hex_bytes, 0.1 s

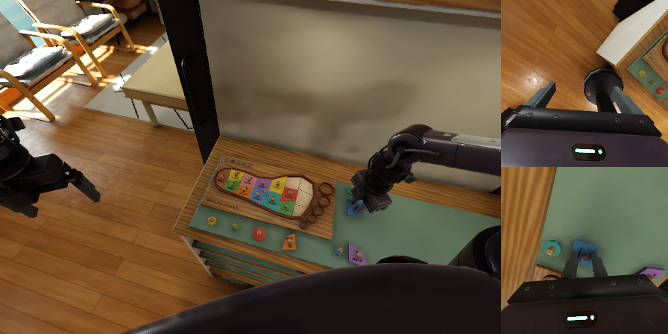R 334 646 313, 0 100 0, 22 0 -98, 26. L -385 422 209, 0 100 0, 96 0 29, 110. Base. Camera 677, 0 81 58, 100 0 0

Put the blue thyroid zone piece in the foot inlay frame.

800800800800800800FFF800800800800800800000800800800
